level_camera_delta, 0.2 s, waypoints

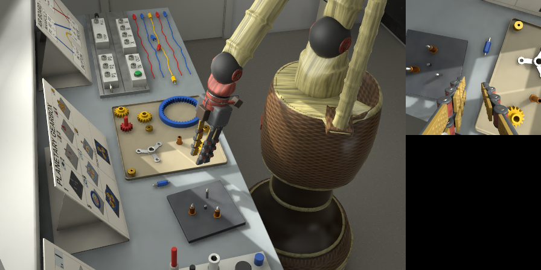R 28 977 993, -22 96 -16, -60 0 80, 29. Base. Camera 1085, 3 67 74, 100 -4 0

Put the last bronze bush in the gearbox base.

R479501553501511501500 B500500500
